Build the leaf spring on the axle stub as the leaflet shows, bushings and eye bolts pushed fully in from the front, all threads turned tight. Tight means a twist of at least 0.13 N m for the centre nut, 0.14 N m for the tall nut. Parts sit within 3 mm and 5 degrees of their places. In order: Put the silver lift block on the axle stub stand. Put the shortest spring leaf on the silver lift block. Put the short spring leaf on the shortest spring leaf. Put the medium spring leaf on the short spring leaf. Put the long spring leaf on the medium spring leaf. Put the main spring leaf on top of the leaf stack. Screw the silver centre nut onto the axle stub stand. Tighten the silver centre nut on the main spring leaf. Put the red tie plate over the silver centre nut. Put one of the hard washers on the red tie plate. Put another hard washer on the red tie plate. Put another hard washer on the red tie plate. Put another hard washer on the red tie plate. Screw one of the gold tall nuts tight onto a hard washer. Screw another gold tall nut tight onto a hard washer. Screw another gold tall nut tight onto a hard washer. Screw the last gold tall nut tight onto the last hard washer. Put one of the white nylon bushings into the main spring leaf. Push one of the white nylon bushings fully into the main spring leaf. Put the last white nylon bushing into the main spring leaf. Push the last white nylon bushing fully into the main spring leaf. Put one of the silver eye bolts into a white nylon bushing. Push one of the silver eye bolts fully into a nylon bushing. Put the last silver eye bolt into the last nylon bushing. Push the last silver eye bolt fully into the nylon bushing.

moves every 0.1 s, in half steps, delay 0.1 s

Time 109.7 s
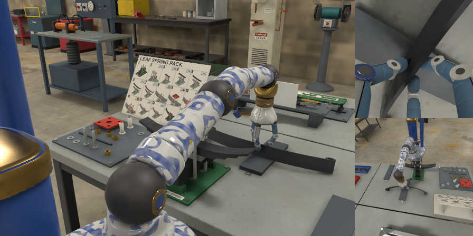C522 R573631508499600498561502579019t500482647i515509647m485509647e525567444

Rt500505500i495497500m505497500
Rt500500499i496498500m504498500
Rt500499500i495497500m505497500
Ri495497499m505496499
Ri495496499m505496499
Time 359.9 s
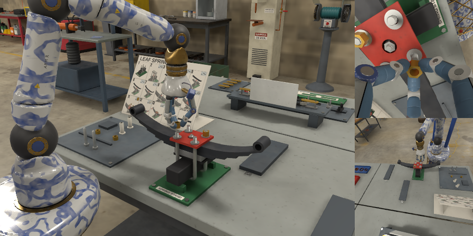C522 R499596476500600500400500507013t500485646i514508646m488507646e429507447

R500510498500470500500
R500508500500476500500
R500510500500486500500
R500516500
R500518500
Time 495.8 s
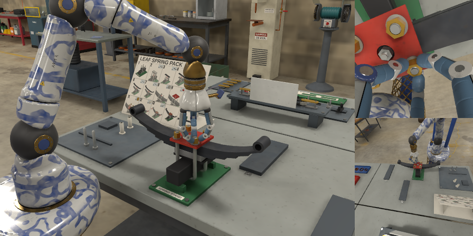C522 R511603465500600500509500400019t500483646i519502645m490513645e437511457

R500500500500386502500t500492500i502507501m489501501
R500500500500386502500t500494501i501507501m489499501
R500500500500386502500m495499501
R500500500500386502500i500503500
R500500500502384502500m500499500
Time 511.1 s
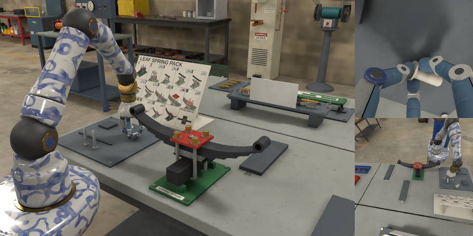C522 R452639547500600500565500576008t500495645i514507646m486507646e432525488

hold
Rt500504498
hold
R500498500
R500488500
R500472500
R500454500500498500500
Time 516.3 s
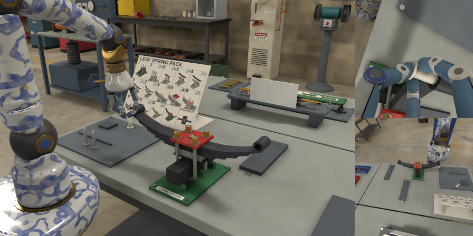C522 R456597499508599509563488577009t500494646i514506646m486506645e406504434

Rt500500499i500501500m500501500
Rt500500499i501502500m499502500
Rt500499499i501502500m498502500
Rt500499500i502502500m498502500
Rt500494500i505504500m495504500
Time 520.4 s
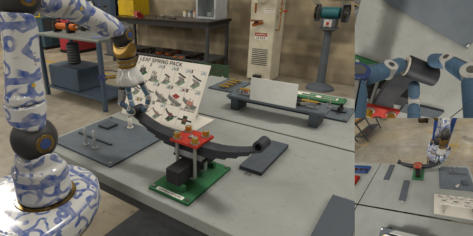C522 R463596507508599510563487577036t500480644i525515647m474515646e413504442

Rt500493502
R500496500t500493503
R500476500t500494502
R500456500
R500444500
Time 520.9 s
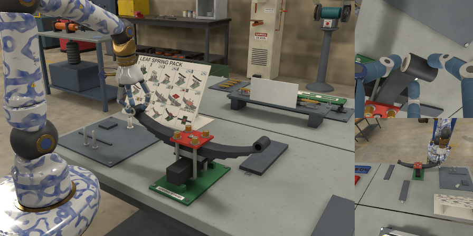C522 R463592507508599510563487577042t500472646i525515647m474515646e412504441

R499444506t500501500i499499500m501499500
R493456531498500502500t500503499i496497499m504498499
R486476563496498504500t500501500i499499500m501499500
R483512587496498504500t500499500
R480540594496500504500
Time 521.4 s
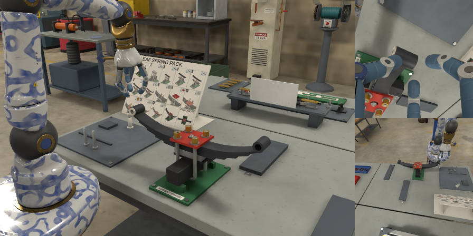C522 R461582516507599508562490578038t500473646i523513646m476514646e413505443

R478552594i501501500
R480554596498500502500
R480556596498498502500
R480556598498498502500
R478554596500500502500
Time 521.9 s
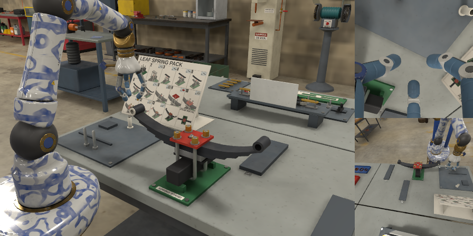C522 R455595541504600504562495578040t500472646i524514646m476514646e424510464

R478554596500500502500
R478556596498500502500
R480556596498500504500
R480556594
R481556585500498502500
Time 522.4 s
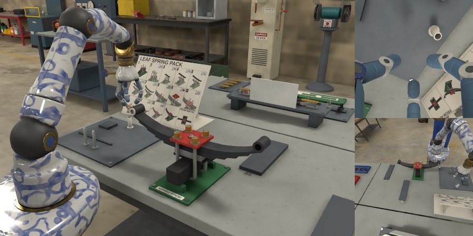C522 R450609566501600500563499578040t500472646i524514646m476514646e430525488

R488556557
R495554530
R499534510502500500500
hold
R500500500
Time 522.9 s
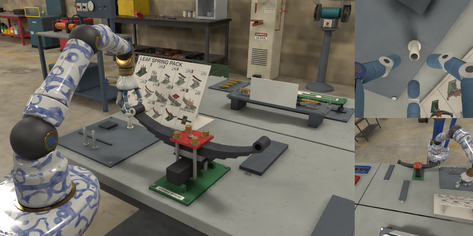C522 R447621577500600500562500578040t500472646i524514646m476514646e431538501

hold
R500502500
R500520500
R500538500
R500540500
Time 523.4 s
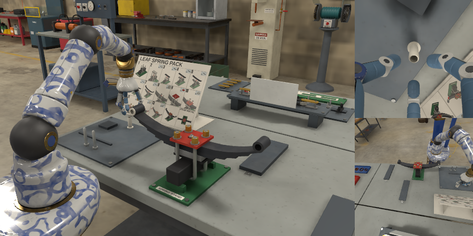C522 R447623577500600500562500578040t500472646i524514646m476514646e431538501

R500534502
R500530500
R500526500
R500516498
hold
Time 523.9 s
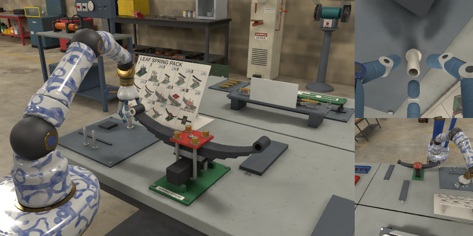C522 R447632577500600500562500578040t500472646i524514646m476514646e432541503

hold
Rt500502500i498499500m502499500
Rt500504500i496498500m504498500
Rt500504500
Rt500504500i496498500m504498500
Rt500504500i496498500m504498500
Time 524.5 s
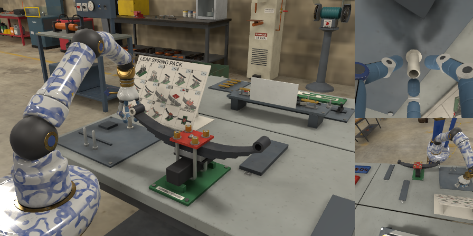C522 R447632577500600500562500578033t500476646i521512646m479512646e432541503

Rt500504500i496498500m504498500
Rt500504500i496498500m504498500
Rt500504500i496497500m504498500
Rt500504500i496497500m504498500
Rt500504500i496497500m504498500
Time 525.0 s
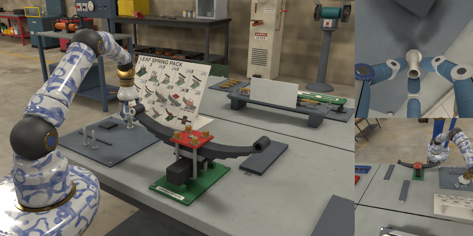C522 R447632577500600500562500578020t500482646i516509646m485509646e432541503

Rt500504500i496498500m504498500
Rt500504500i496498500m504497500
Rt500501499i498499499m502499499
Rt500504498i494496497m506497497
Rt500505497i493495495m507496495
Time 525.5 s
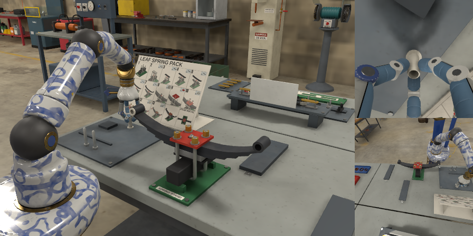C522 R447632577500600500562500578014t500484647i513508647m487507647e432541503

Ri493496496m506496496
hold
hold
R500488500498500502500m506497497
R500474500493500505500
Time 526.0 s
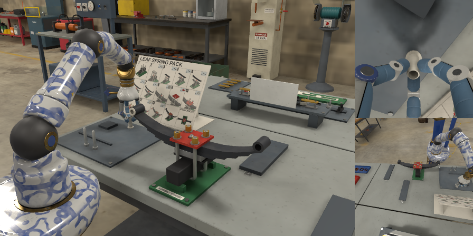C522 R447632577500600500562500578013t500485646i512507646m488507646e432541503

R503468492487500511500
R506470482480500514500
R510480465476500520500
R513492449471500523500
R516498439470500523500
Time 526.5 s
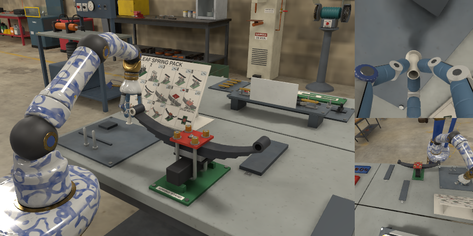C522 R448625572488598485561520577013t500485646i512507646m488507646e435546505

R516500437470500523500
R514502437469500525500
R514504437469500525500
R516506441471500523500
R513512449472500521500
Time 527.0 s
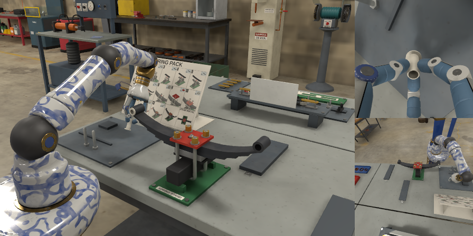C522 R452625555468586460553551567013t500485646i512507646m488507646e444554506

R508522465476500518500
R502528482483500512500
R501528494491500507500
R500526498
R500524500
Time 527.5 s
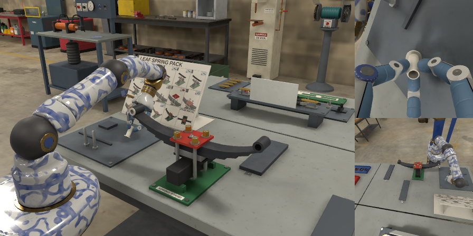C522 R453631548458574448546567558013t500485646i512507646m488507646e448566508

R500522500
R500522500
R500522500t500503499i496497498m504498498
R500518500t500502500i499499500m501499500
Rt500501500i501500500m499500500
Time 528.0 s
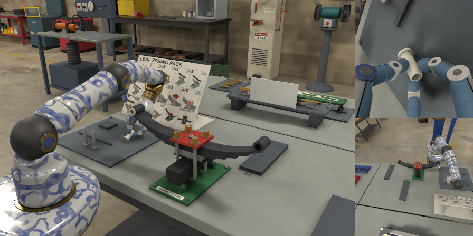C522 R453636548458574448546567558014t500484646i513507647m487508646e449570509

Rt500499500
Rt500498500i501500499m499500499
Rt500497500i501501499m499500499
Rt500494500i505503499m495503499
Rt500491500i507504500m492504500
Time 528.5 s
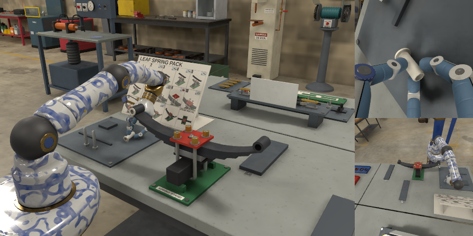C522 R453637548458574448546567558020t500481646i515509646m485509646e449570509

Rt500493500m494504500
Rt500497501m497502501
hold
Rt500501500
hold
R500498500
R500496500
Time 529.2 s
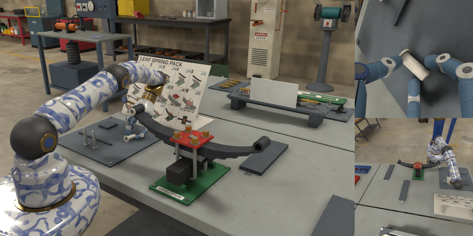C522 R453637548458574448546567558034t500475647i522513647m479512647e449570509

R500492500507500495500
R498488498515500487500
R498482496524500480500
R498478496529500477500
R498478496531500475500
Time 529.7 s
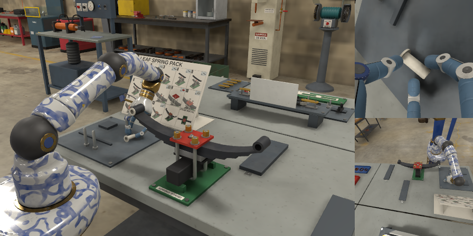C522 R453635548465582455551557564034t500475647i522513647m479512647e447557505

R495480493531500475500
R493482491531500475500
R491484489531500475500
R491486487530500477500
R489486487530500477500
